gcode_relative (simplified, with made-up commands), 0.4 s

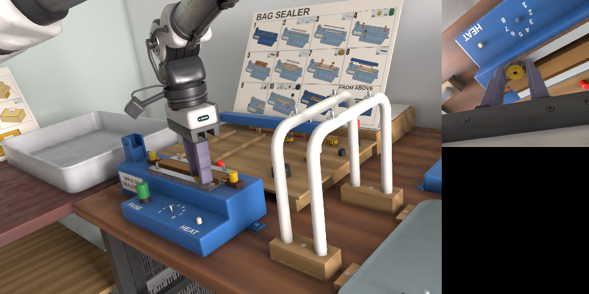R 573 -23 62, 0 0 -100, 44 90 0, 31. Base. Camera 113 -474 328, 71 62 -33, 60 -78 -15

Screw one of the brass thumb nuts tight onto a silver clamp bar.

G91 G1 X-0.1 Y-0.1 Z0.0 A0.2 B-0.2 C47.2 S31.1
